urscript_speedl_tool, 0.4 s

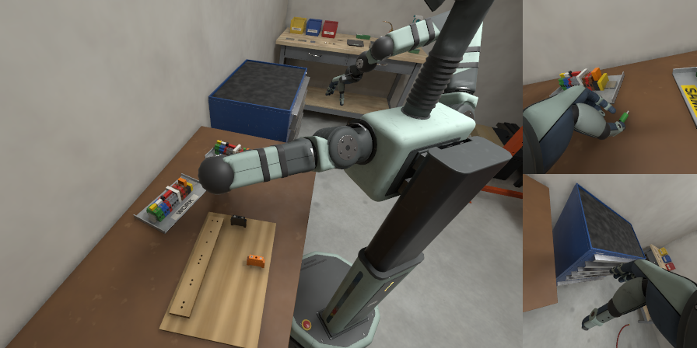R 332 440 971, 0 100 0, -38 0 92, 81, tips 13 -10 103, 18 89 104, 3 89 105, -11 90 102. L -106 677 685, -19 83 52, 97 8 23, 11, tips 12 -23 105, 13 -55 106, 5 -37 63, -8 -33 55. Base. Camera 718, 3 68 74, 100 -5 0

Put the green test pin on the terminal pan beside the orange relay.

speedl(in_tool([-0.001, 0.001, 0.000, 0.00, 0.00, 0.00]), a=5) # right
rq_move(0) # right
set_thumb([0.000, 0.000, 0.000]) # right
set_index([0.000, 0.000, 0.000]) # right
set_middle([0.000, 0.000, 0.000]) # right
set_ring([0.000, 0.000, 0.000]) # right
speedl(in_tool([-0.006, 0.004, 0.005, 0.18, 0.11, -0.34]), a=5) # left
rq_move(221) # left
set_thumb([0.000, 0.000, 0.000]) # left
set_index([0.000, 0.000, 0.000]) # left
set_middle([0.000, 0.000, 0.000]) # left
set_ring([0.000, 0.000, 0.000]) # left
set_base([0.000, 0.000, 0.000])
